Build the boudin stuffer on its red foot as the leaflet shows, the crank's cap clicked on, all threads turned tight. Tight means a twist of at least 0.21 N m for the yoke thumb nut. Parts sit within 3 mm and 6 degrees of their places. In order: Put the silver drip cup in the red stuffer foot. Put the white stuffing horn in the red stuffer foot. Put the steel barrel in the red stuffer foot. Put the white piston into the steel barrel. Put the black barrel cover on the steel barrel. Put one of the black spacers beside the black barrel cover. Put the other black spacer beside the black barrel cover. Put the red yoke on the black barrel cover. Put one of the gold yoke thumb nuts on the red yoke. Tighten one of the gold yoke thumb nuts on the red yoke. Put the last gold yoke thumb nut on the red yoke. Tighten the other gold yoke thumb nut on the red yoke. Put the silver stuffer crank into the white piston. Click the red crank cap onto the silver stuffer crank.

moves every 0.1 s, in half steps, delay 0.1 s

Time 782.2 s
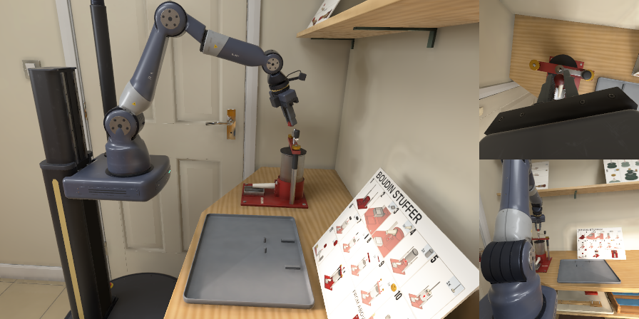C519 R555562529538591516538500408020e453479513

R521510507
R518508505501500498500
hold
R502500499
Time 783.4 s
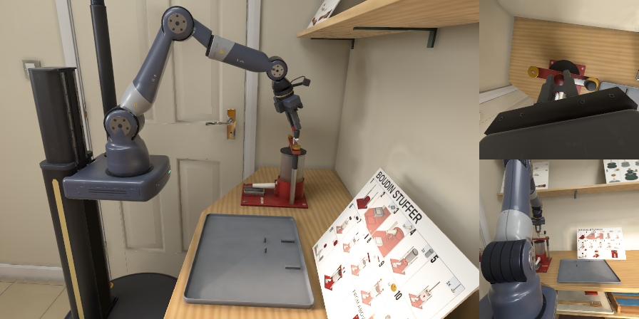C519 R559567531539591516538500408020e458482514

R499502498
R499508498
R498514499
R498518499
R498524499
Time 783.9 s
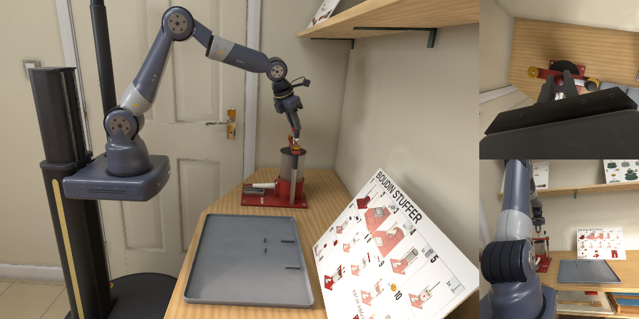C519 R559567531539590516538500408020e458482514

R498526499
R498528499
hold
hold
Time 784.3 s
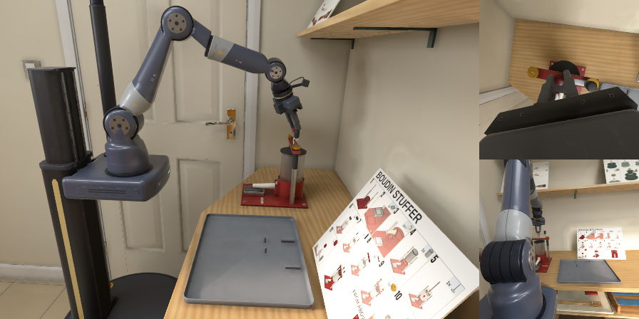C519 R559568531541590517538500408020e458482514

R498518499
R498508499
R498500499
R498494499
hold
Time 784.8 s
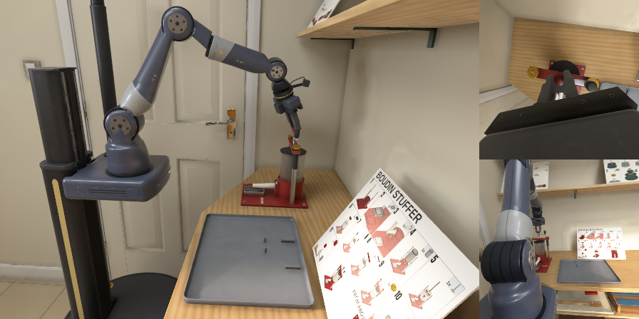C519 R559568531539591516538500408020e458482514

hold
hold
R498496499
R498500499500500500514
hold
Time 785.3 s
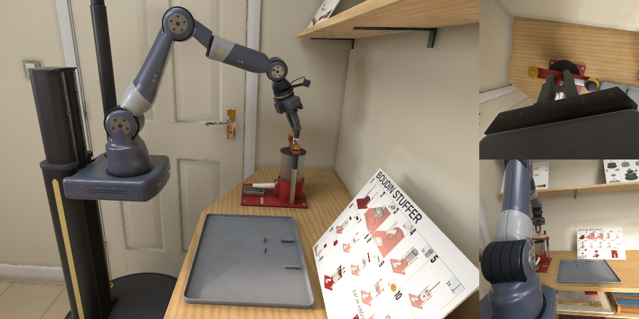C519 R559568531539591516538500408020e458482514

hold
hold
R498498499
R493488498
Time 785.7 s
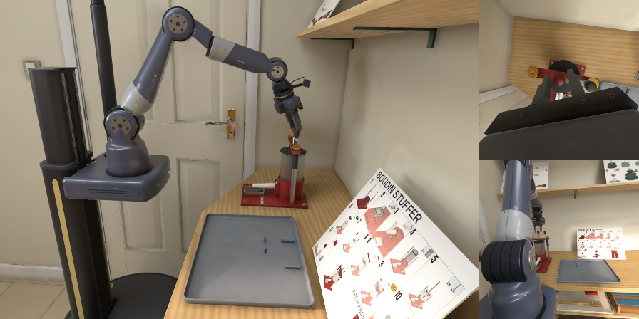C519 R559568531539591516538500408034e458482514

R488474495
R480460487
R473448476
R463442456
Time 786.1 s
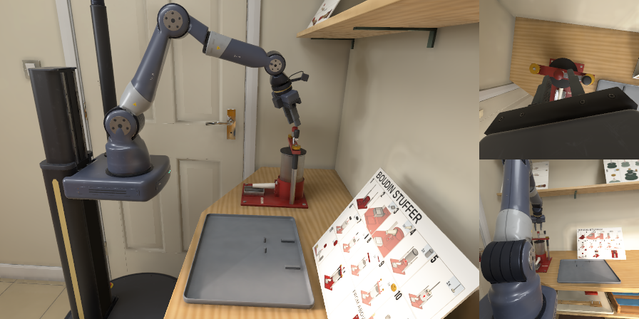C519 R556561529539591516538500408034e455480513

R454442438500500500525
R448450421
R445458411
R447472413
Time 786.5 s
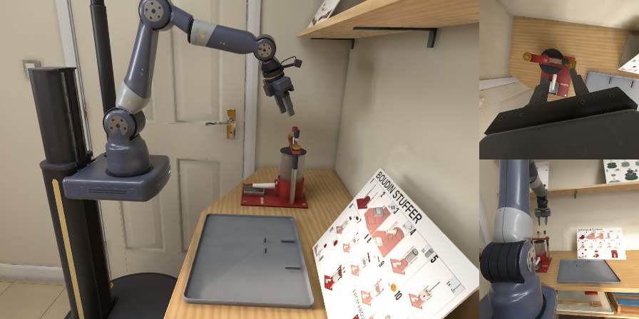C519 R546550514539591516538500408048e443474509

R452484424
R466492443
R477496463
R489498482
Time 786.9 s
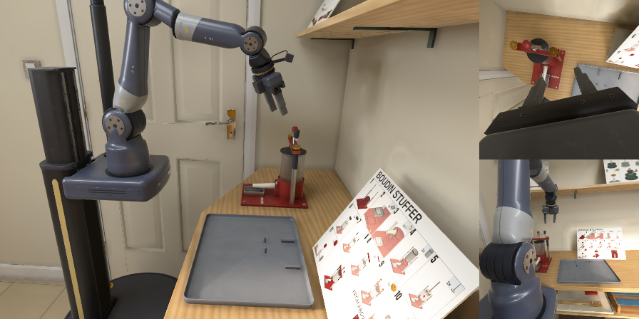C519 R538546499539591516538500408059e435472505

hold
hold
hold
hold
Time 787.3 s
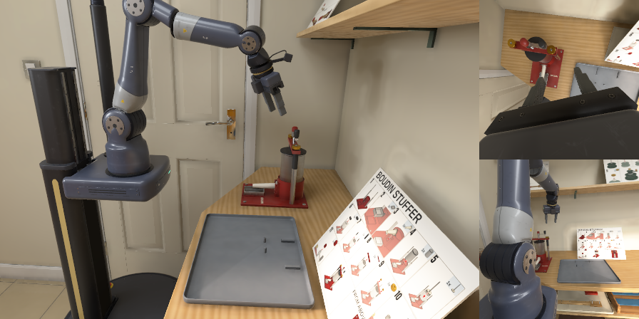C519 R537546498539591516538500408059e434471505

R500500500
hold
R500500500
hold
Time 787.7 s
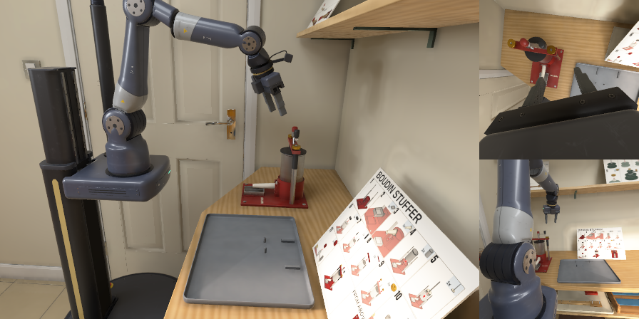C519 R537547498539591516538500408059e434471505

hold
hold
hold
hold
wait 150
done
